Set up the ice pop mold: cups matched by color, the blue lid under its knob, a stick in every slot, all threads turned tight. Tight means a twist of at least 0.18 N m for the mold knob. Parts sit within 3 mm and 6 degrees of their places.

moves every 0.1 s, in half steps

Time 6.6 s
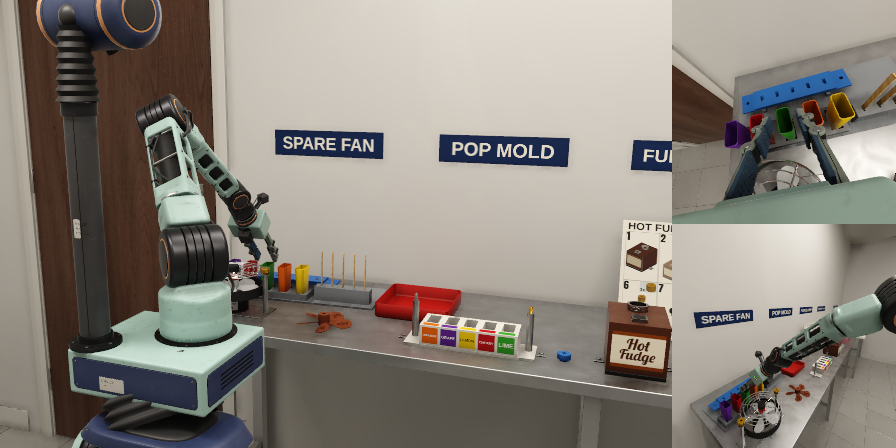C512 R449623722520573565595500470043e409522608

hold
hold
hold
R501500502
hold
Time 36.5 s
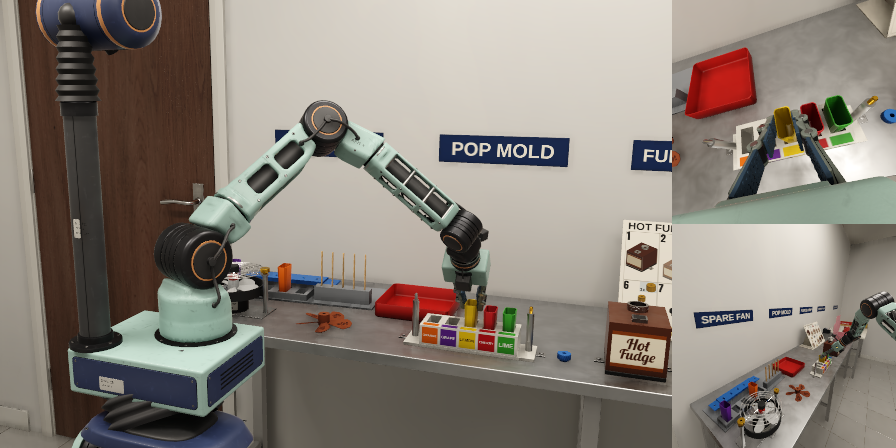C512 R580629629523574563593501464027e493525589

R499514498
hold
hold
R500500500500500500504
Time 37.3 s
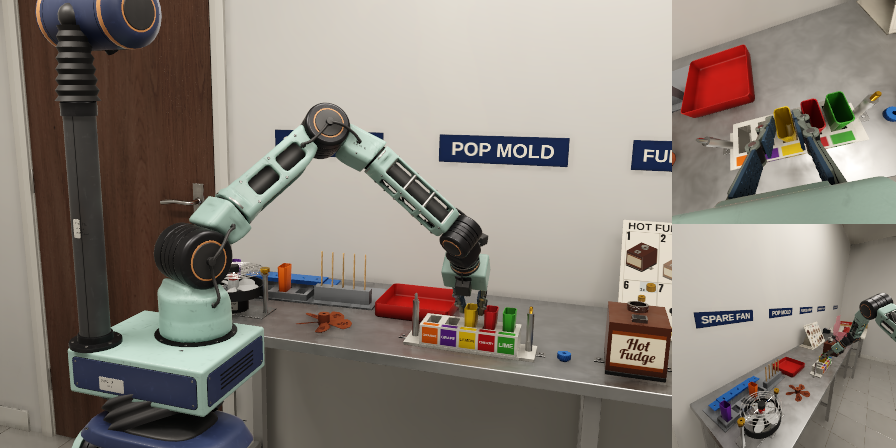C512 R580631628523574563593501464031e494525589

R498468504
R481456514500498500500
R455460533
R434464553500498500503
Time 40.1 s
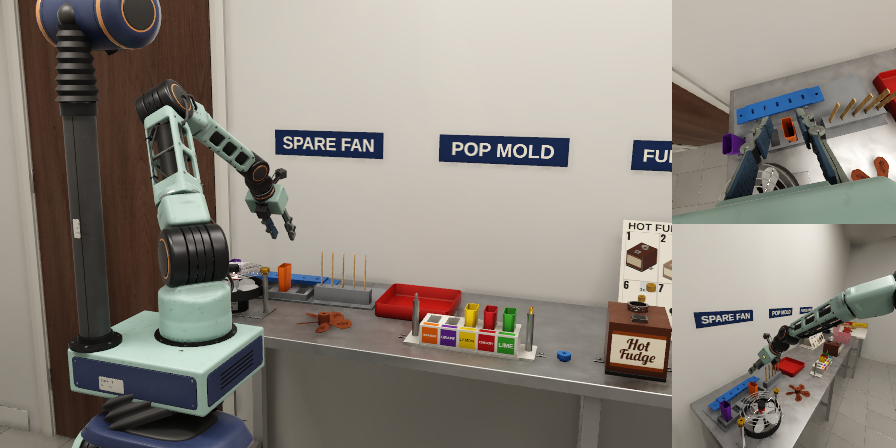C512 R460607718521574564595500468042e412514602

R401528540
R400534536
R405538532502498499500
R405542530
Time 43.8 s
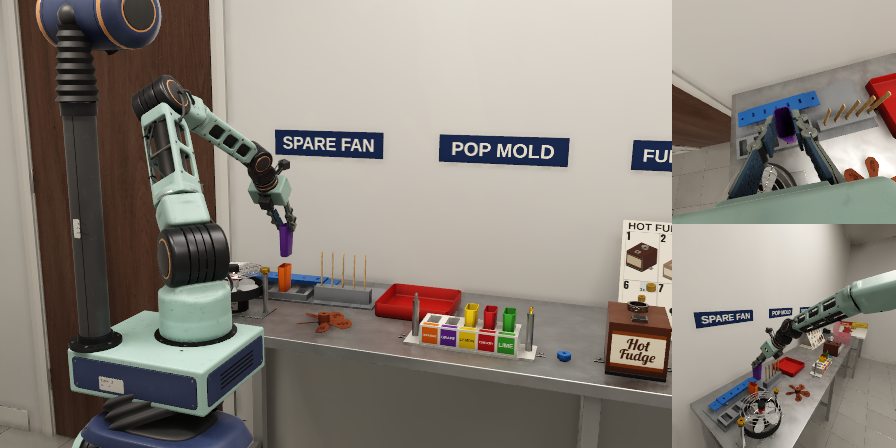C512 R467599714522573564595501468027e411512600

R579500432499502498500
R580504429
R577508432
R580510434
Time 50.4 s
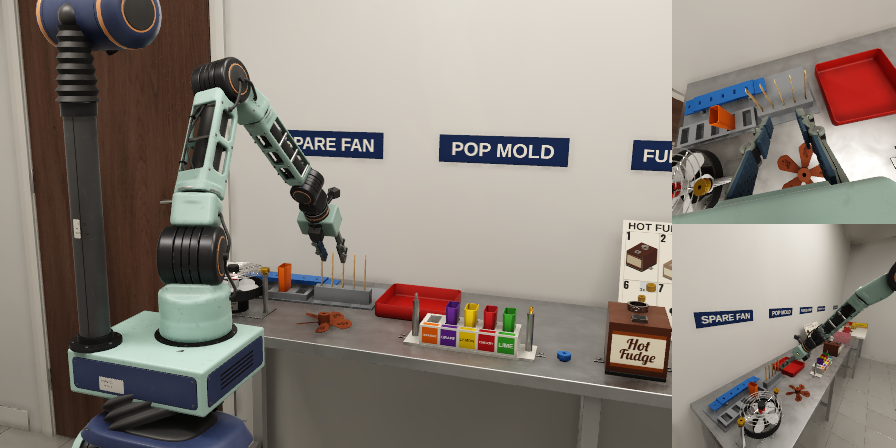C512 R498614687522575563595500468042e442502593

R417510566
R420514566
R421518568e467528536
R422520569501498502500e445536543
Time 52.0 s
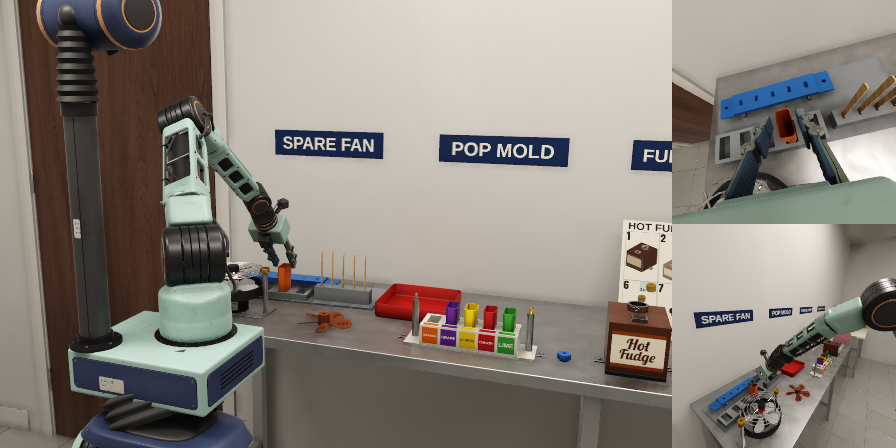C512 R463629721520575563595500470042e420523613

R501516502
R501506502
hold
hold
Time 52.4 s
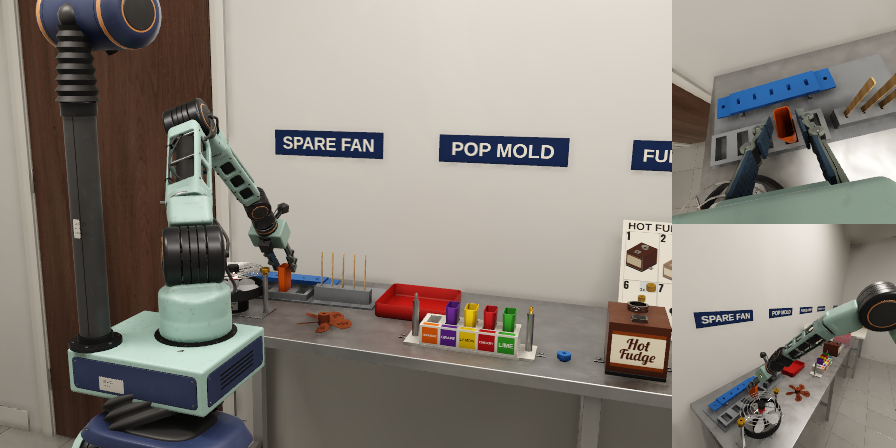C512 R463631722520575563595500470042e422524614

R500500500500500500482
hold
hold
hold
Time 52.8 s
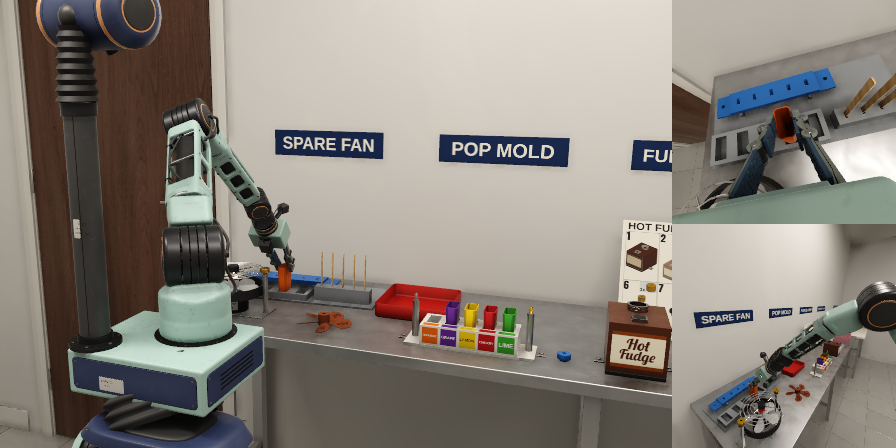C512 R463631722520575563595500470027e422524614

hold
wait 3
R500478500
R502458496
R521450477
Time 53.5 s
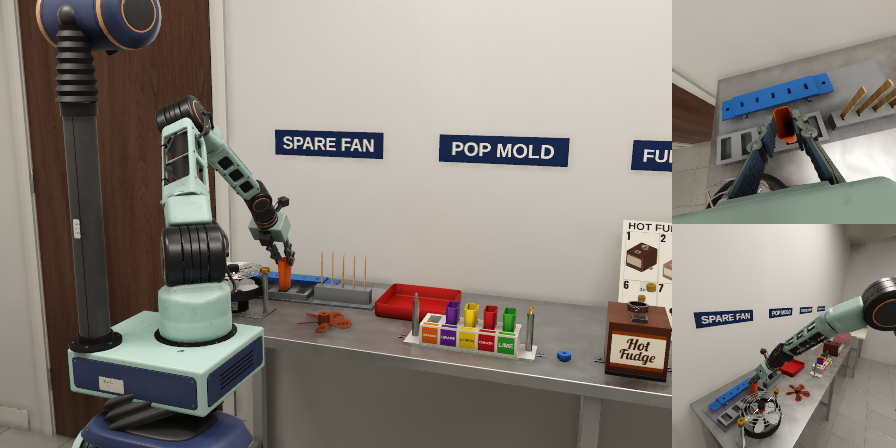C512 R463625721520575563595500470027e419522612

R542452459
R560454446
R567458439
R567464436
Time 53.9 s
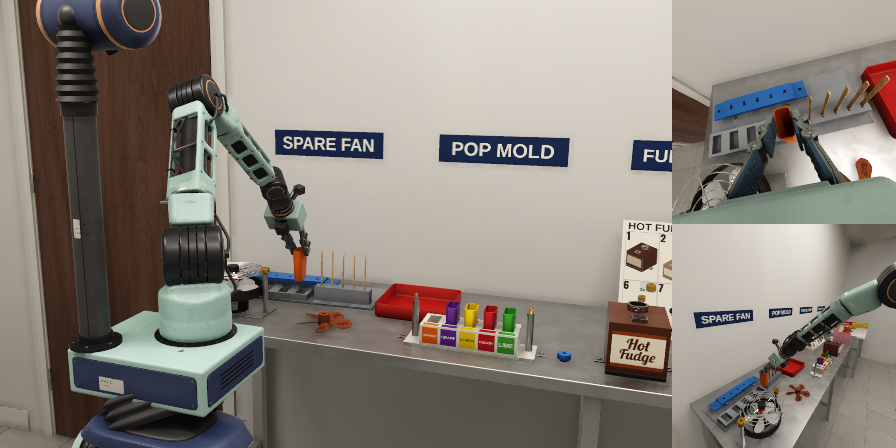C512 R477615709520575563595500470027e428511603

R569464435
R569466435
R570468434
R572468435500502500500
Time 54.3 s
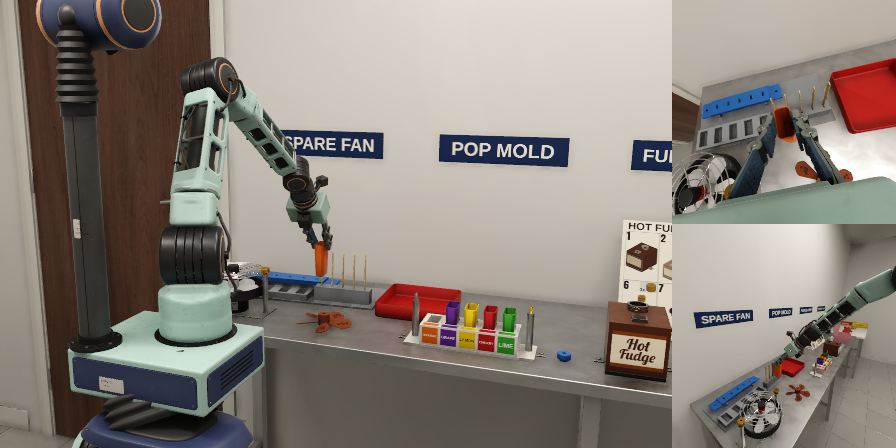C512 R492607694520575564595500470027e437502593

R573468437
R574468436
R576470437498502501500
R579474442
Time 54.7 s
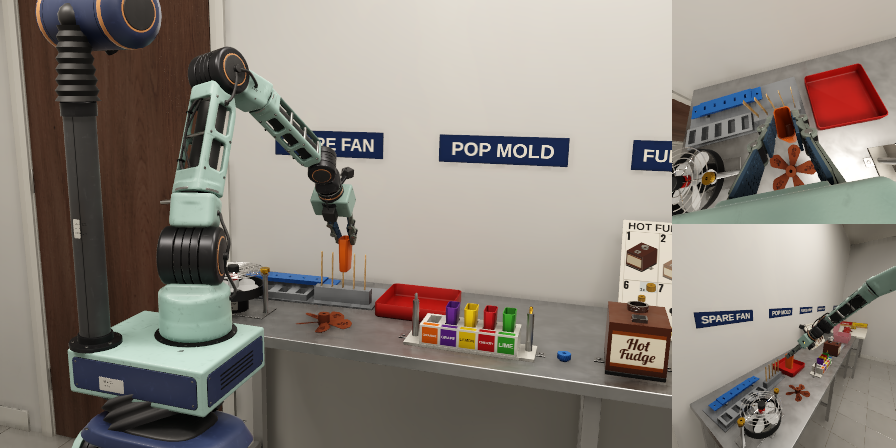C512 R506601682520575563595501469027e443498584

R583480447499502498500
R585482450499504498500
R587482446
R579484442500502500500
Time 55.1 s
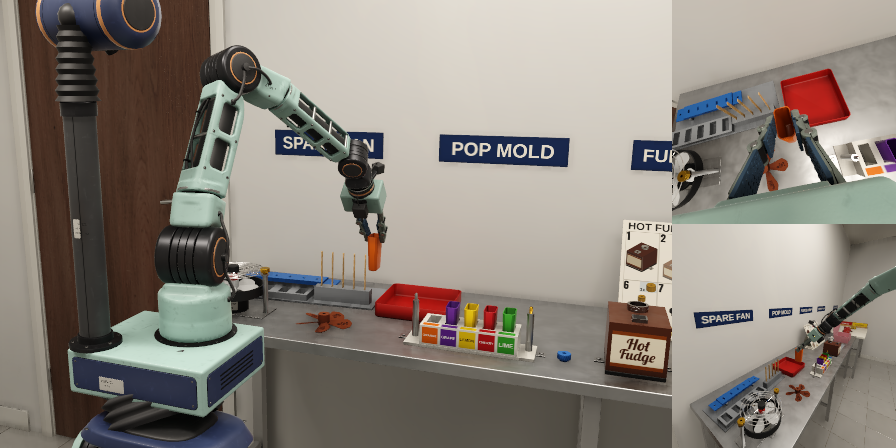C512 R527596668522575562594500467027e449497582

R577484436
R577488432502504499500
R574496431
R574506429e535512504
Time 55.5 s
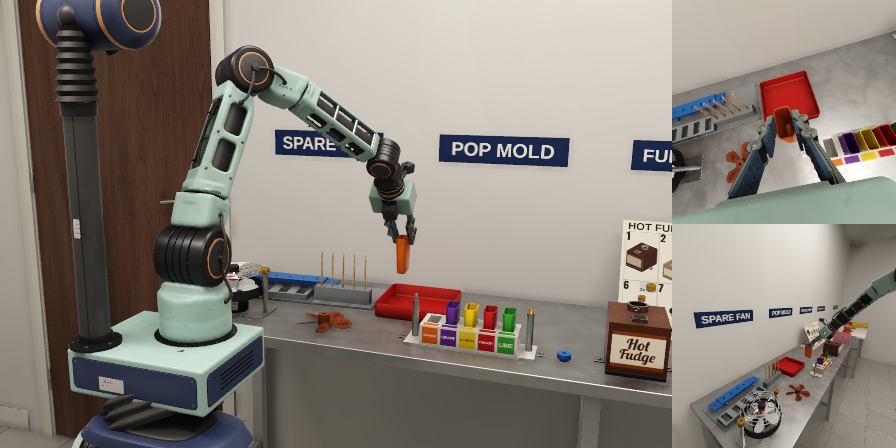C512 R544594653523574563594500465027e456498580

R570516429500502500500
R565534433
R558548438499502498500
R545566453
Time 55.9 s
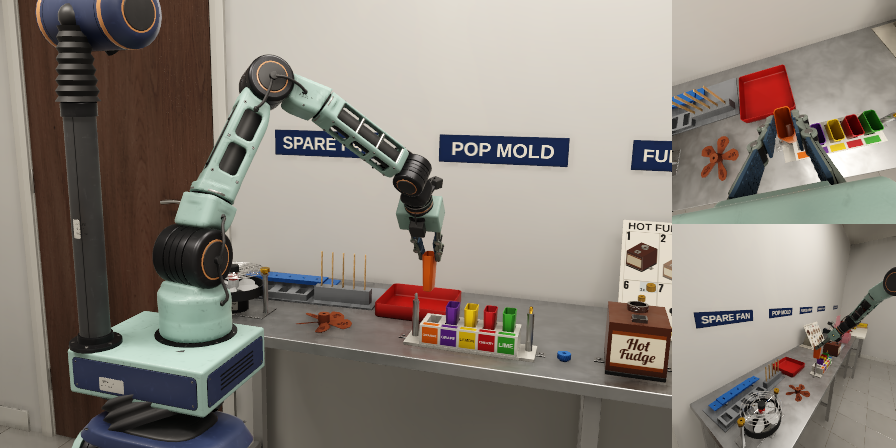C512 R557603639524575562594500465027e466502582

R526574471500502500500
R512564486
R504542495
R499522498
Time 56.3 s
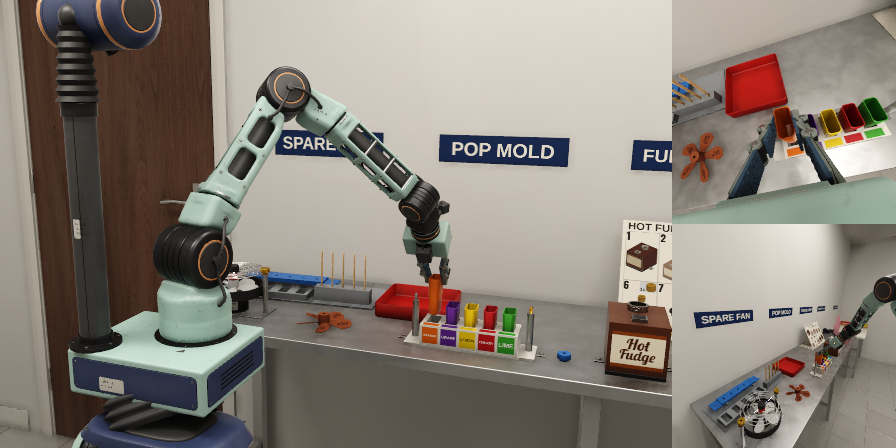C512 R560615636524574562593500464027e474508585

hold
hold
hold
R500506500
R500516500
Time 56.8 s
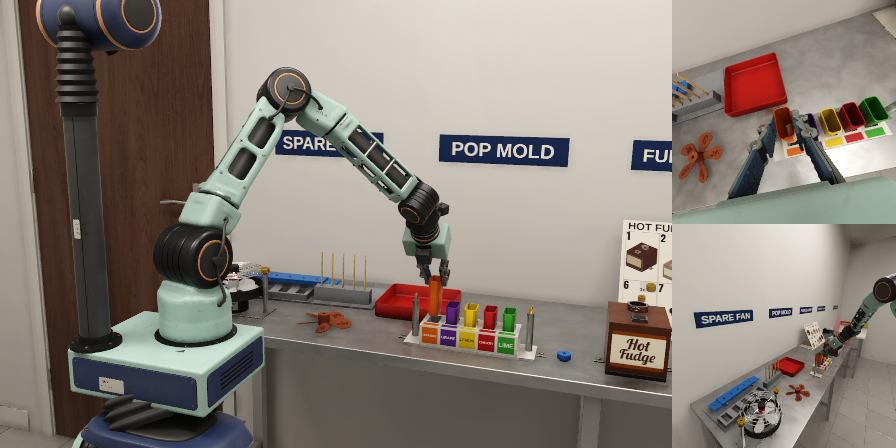C512 R560616636524575562593500464027e474508586

R500528500
R500538500
R500546500
R500550500
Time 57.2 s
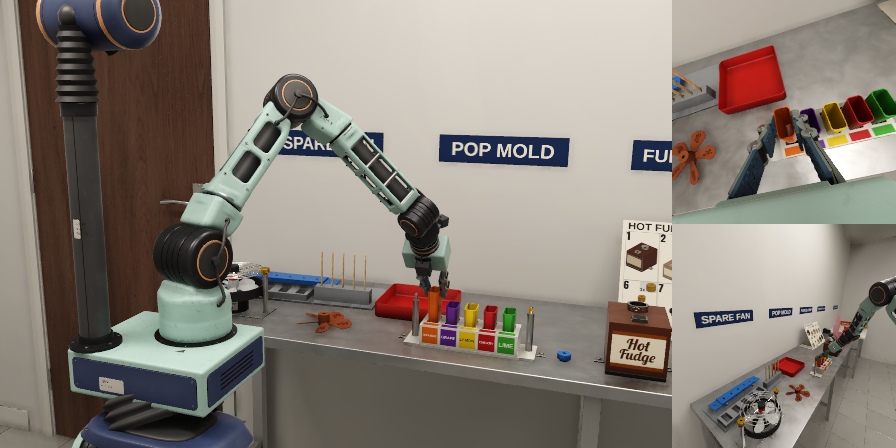C512 R560624636524575562593500464027e478512588

R500542500
R499528498
R499514498
hold
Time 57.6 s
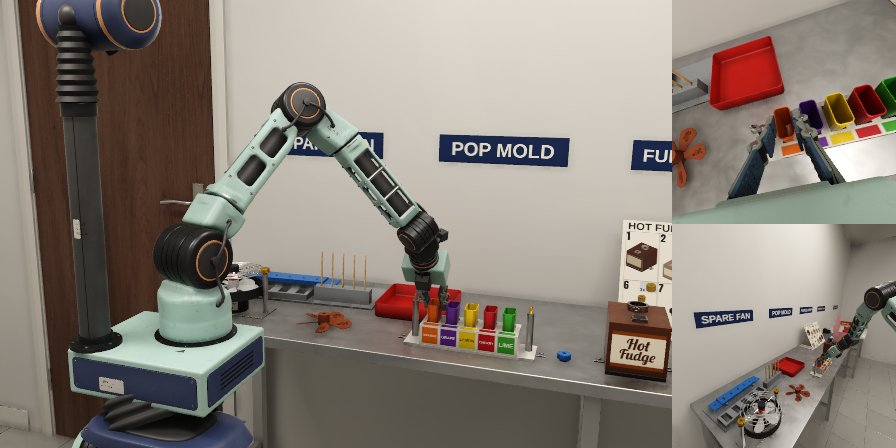C512 R560630636524575562593500464027e481515590

R500500500498500501500
hold
hold
R500500500500500500510
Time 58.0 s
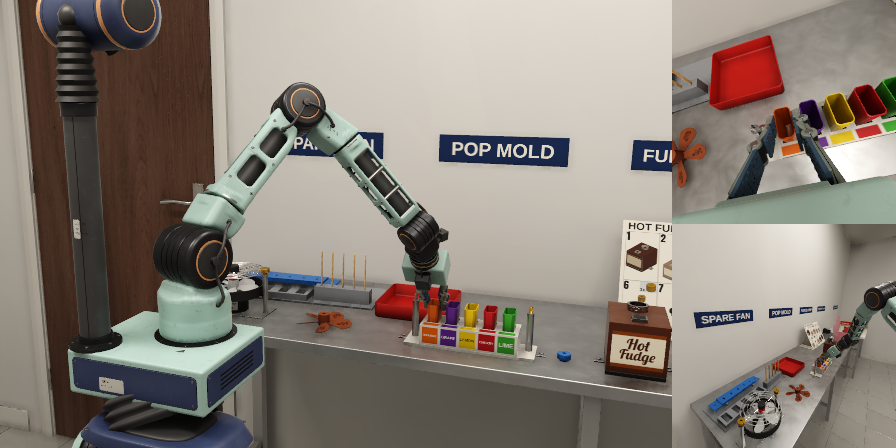C512 R560630636524575562593500464027e481515590

R500500500500500500504
R500496500
R500478500
R497456502500496500500
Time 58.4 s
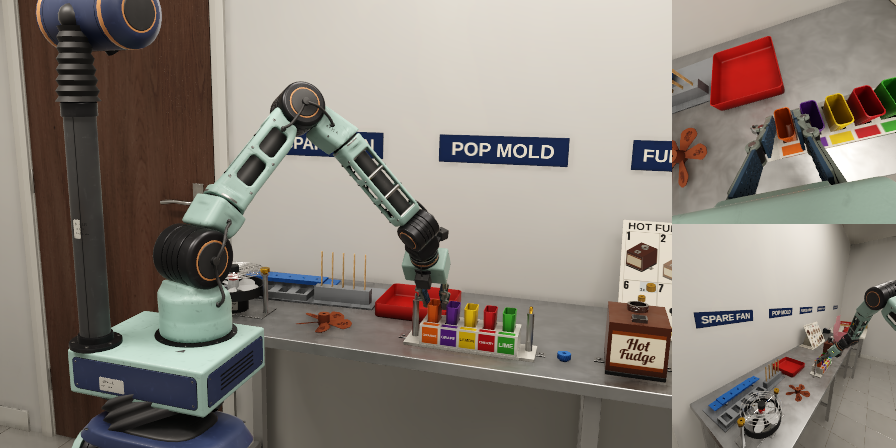C512 R560629636524575562593500464031e480514589

R482436513500486500500
R466426528498476501513
R446434542497468500500
R431448551497466500525
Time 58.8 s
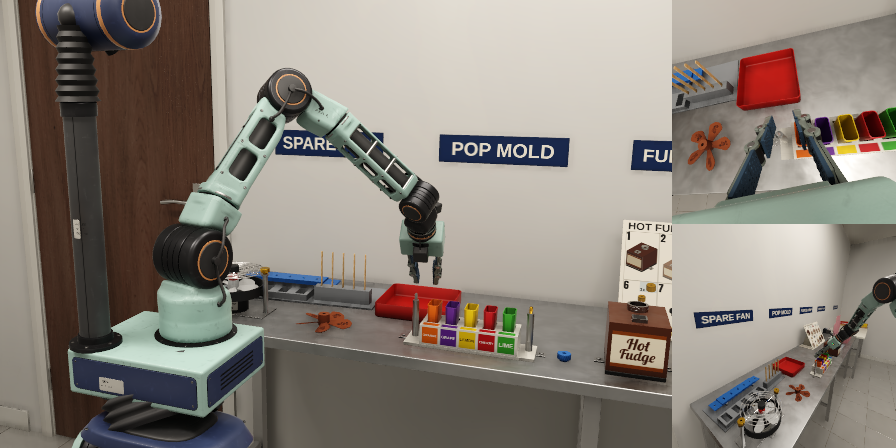C512 R552614642514576564598500479038e474508585

R421462558498466501500
R418470560498466501519
R416478561497464500500
R414482562497464500518e476500518
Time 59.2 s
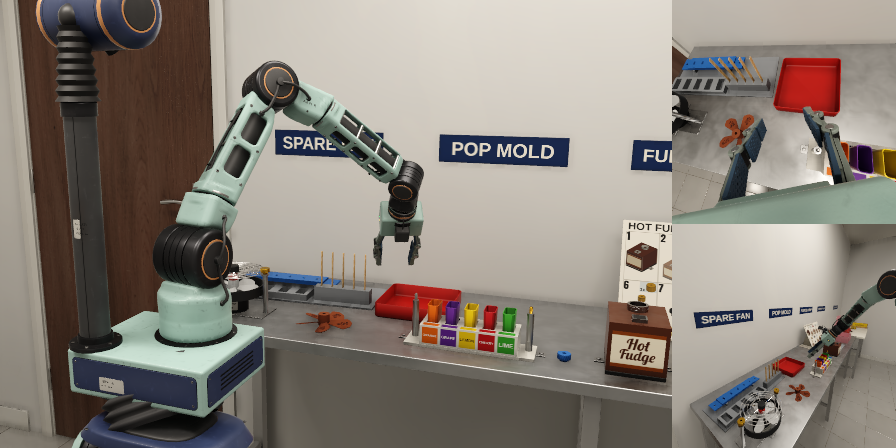C512 R534607655497577564600499506069e467505586

R416490561498466501500
R414494562498464501500
R419498562497464500500
R417500563497464500500
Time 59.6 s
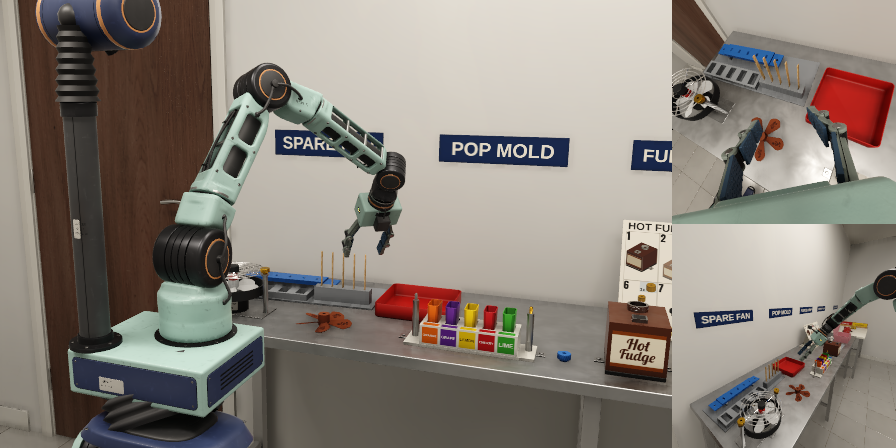C512 R516605668480578559595500532080e463506590

R413502564498464501500
R416504561498464501500
R416504561499464498500
R416504561499466498500
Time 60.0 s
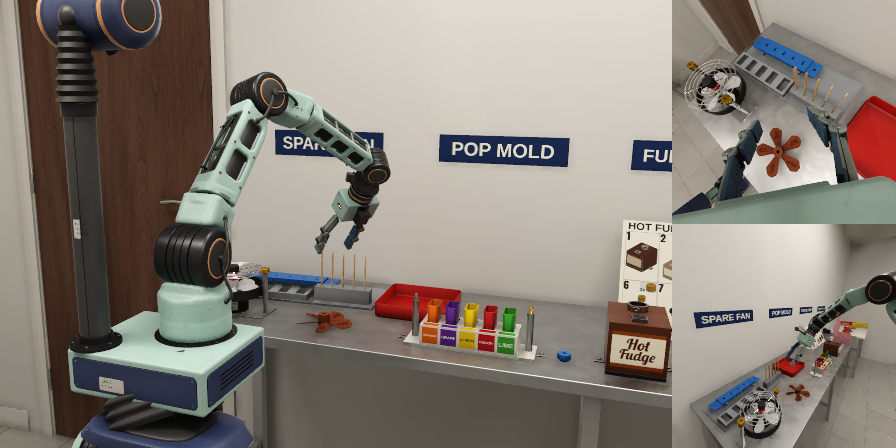C512 R497606682465579550582500557080e461510597

R415504560499466498500
R416506561499464498500
R416508561499464498500
R416510561500466500500
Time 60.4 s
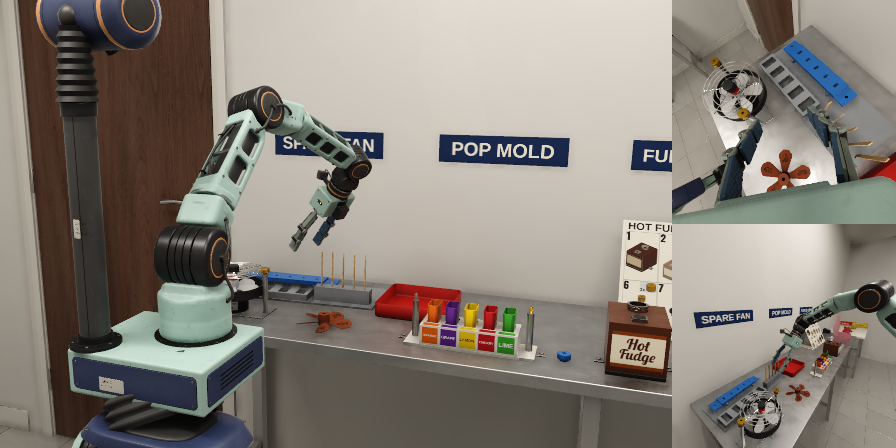C512 R479607695454581537564500577080e458518606

R414512562500466500500
R418512560499466498500
R419512559500466497500
R429512552502472499500
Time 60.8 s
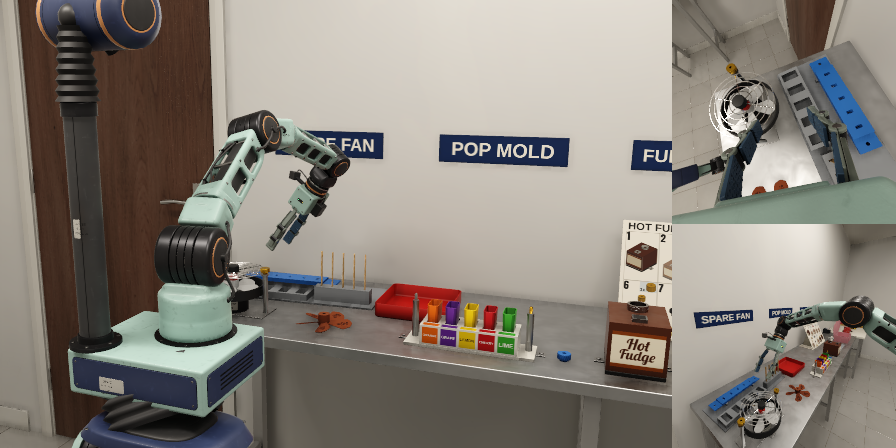C512 R462609707448582525544501590080e456531617

R445510540500478500500
R464508526500486500500
R482504513503494500500
hold
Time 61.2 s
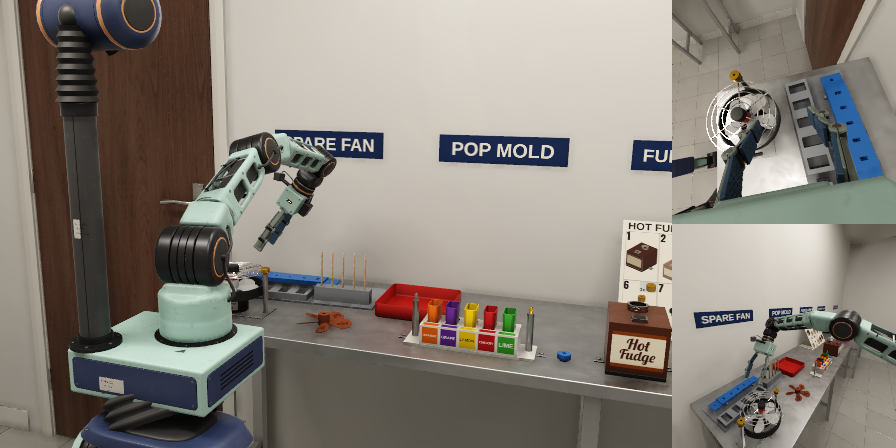C512 R451612715445582516530501595080e455541623

hold
R503500500500500500500
hold
hold
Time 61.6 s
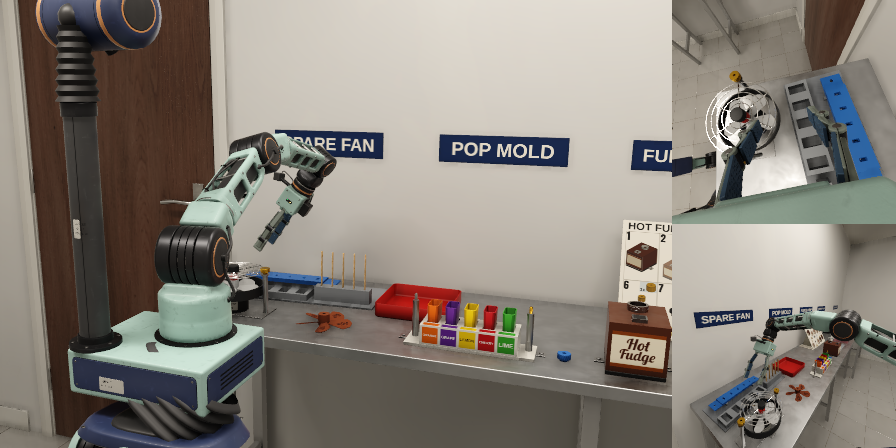C512 R451612715445582517530501595080e455541623

B502500500
B509500500
B522499500
B537498500
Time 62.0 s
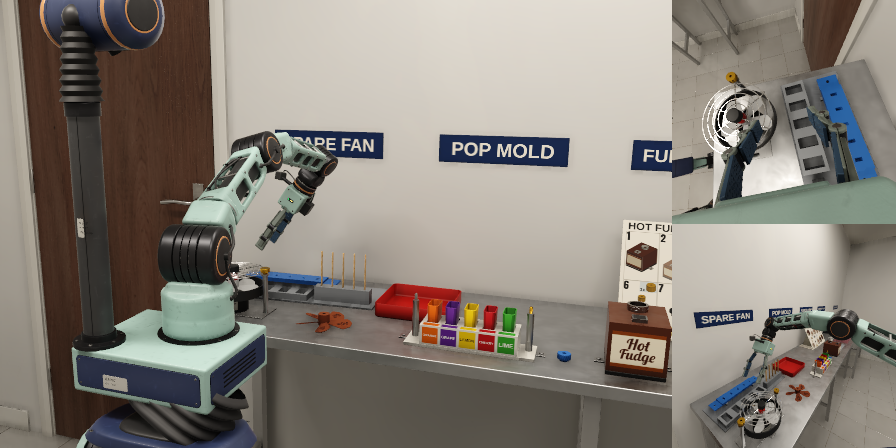C512 R453611719445582517530500595080e457541627

B549497500
B555497500
B553497500
B547497500
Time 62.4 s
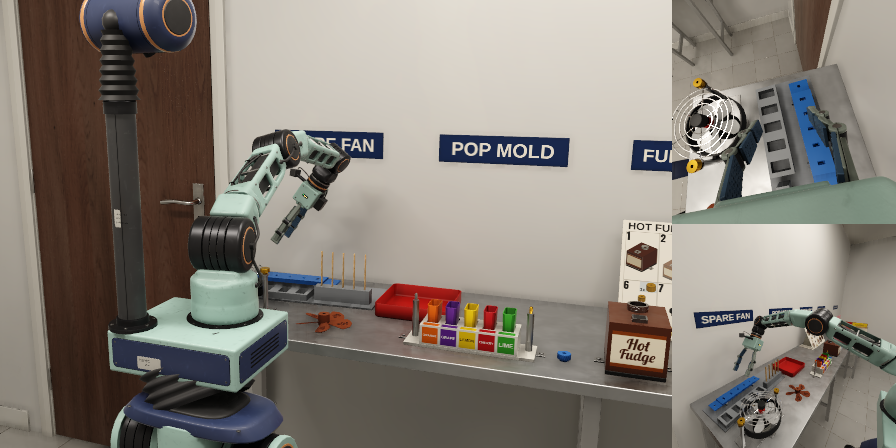C512 R462612740445582517530501595080e466541648

B537498501
B522499501
hold
hold
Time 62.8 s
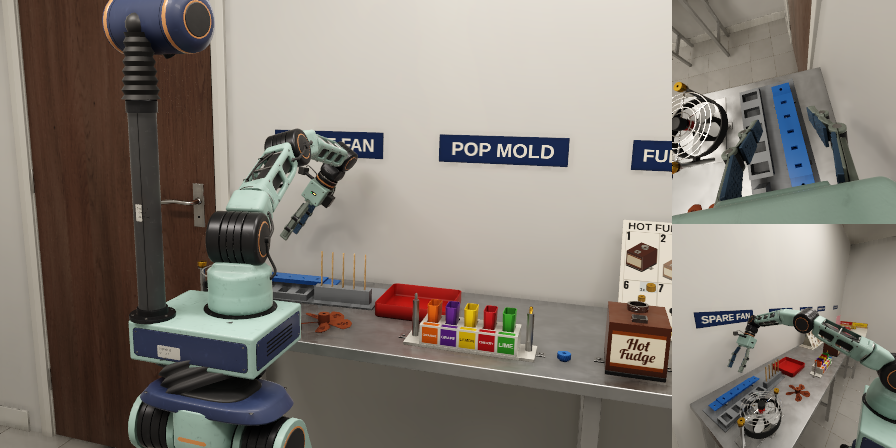C512 R467612750445582516530501596080e471542658

R499496498
hold
hold
hold
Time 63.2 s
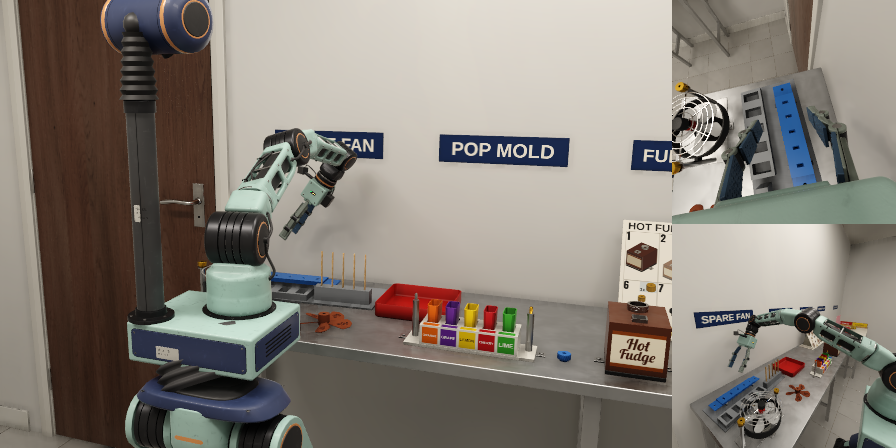C512 R466612750445582517530501595080e470541658

R500520500
R500542500
R501564502
R503576500
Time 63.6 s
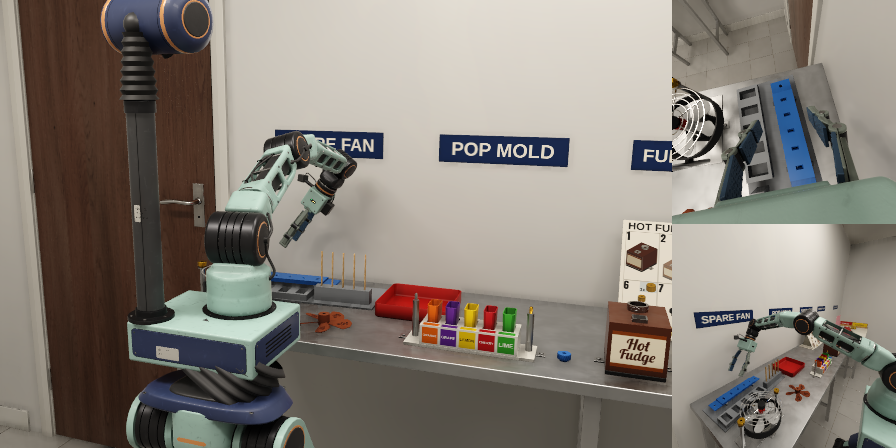C512 R466620750445582517530501596080e471544659

R503580500
R502574499
R500554500
R500538500
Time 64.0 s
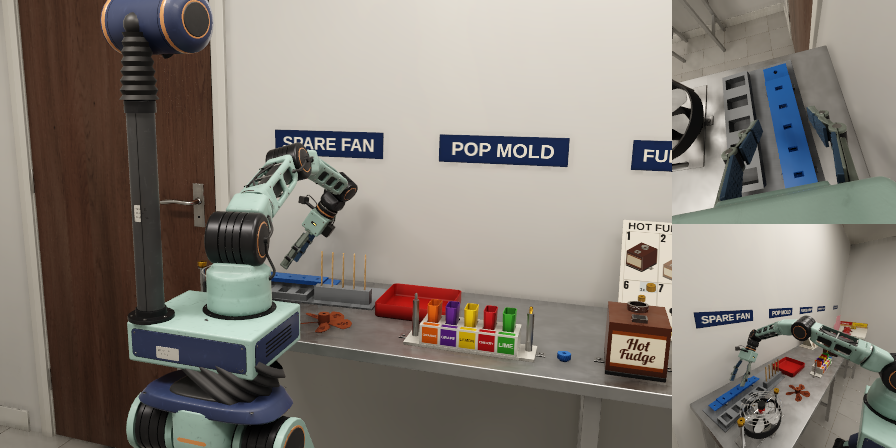C512 R467635750445582517530501595080e471551661

R500518500
hold
hold
R500500500
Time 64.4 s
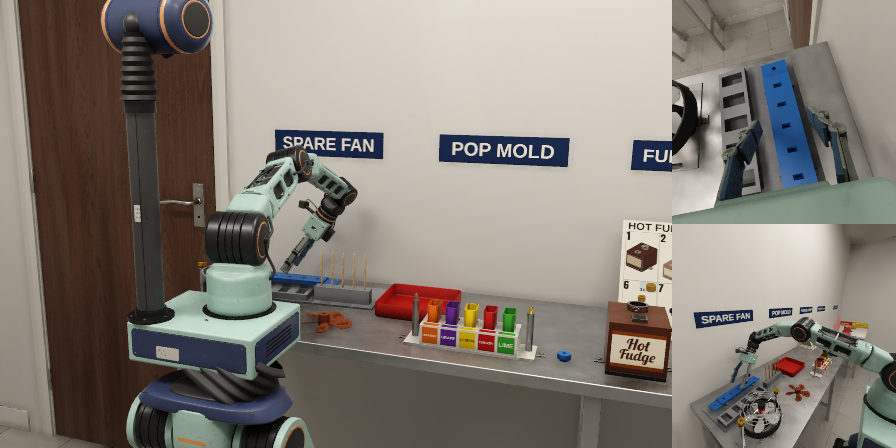C512 R467638750445582517530500595080e471552662

hold
hold
hold
R499500498
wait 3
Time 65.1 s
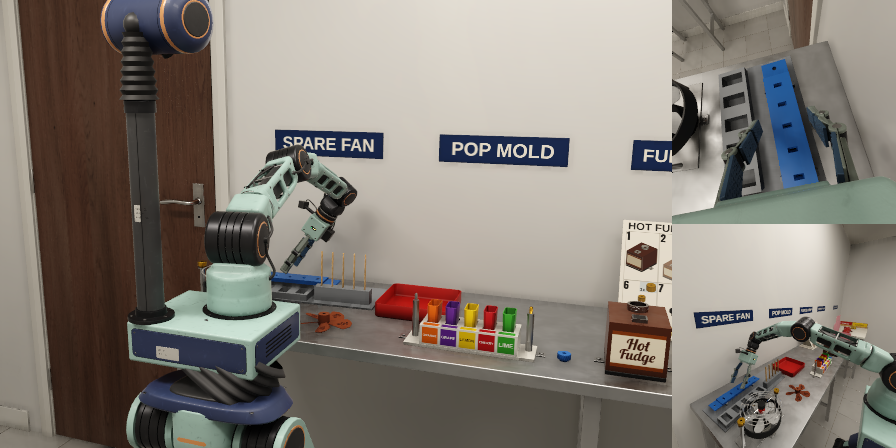C512 R467638749445582517530501595080e471552661

R502522499
R502542499
R501548502
R501538502
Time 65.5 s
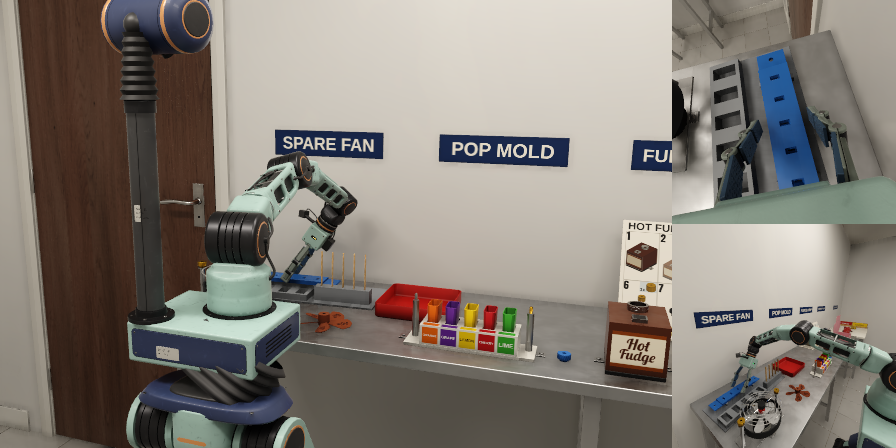C512 R467646749445582517530501596080e472556663

R500522500
hold
hold
R500500500502500499472
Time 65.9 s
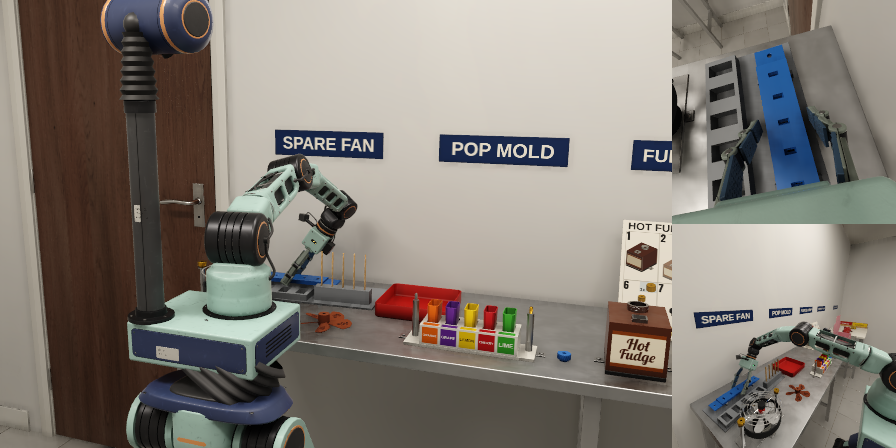C512 R467648749445582517530500595080e472557663

hold
R500500500500500500500
hold
hold
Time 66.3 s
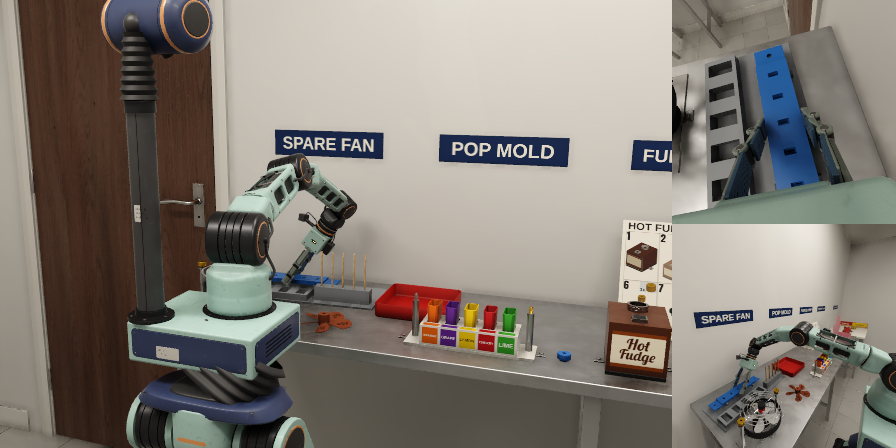C512 R467648749445582517530500595057e472557663

hold
R500500500500500500493
R500500500500500500504
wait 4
R500478500500502500500
R502454499500506500500
